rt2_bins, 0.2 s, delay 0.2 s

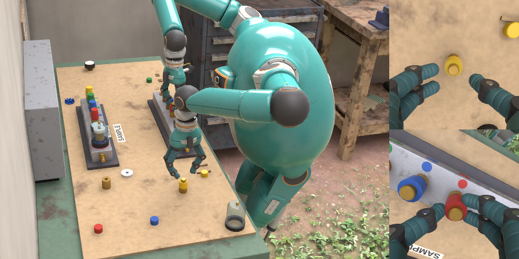R 325 -9 104, 1 0 -100, -64 77 -1, 18, tips 0 -18 145, 12 17 146, -12 17 146. L 315 356 86, 0 0 -100, -97 -23 0, 34, tips 0 26 146, 12 -26 147, -12 -25 146. Base. Camera 444 1580 973, -11 -85 -52, -99 10 5

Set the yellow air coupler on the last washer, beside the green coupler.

0 127 128 128 130 127 40 249 128 127 128 128 128 127 128 129 128 128 128 128 128 128 128 186 128 128 128 128 128 128 128 128 128 128 128 128
